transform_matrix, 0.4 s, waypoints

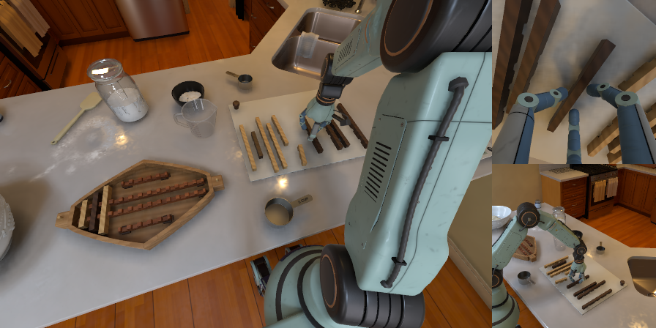R 427 -189 32, 1 -1 -100, 5 100 -1, 37, tips 0 -19 146, 26 15 147, -26 15 147. Base. Camera 37 190 596, 49 -15 -86, -30 -96 0
matrix: -0.998 0.055 0.007 0.427 0.055 0.998 -0.008 -0.189 -0.007 -0.008 -1.000 0.032; gripper: 0.037; thumb: 0.000 -0.019 0.146; index: 0.026 0.015 0.147; middle: -0.026 0.015 0.147
base: 0.000 0.000 0.000

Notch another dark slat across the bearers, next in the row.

matrix: -0.998 0.055 0.008 0.427 0.055 0.998 -0.008 -0.189 -0.008 -0.008 -1.000 0.031; gripper: 0.028; thumb: 0.000 -0.015 0.147; index: 0.022 0.013 0.147; middle: -0.022 0.013 0.147
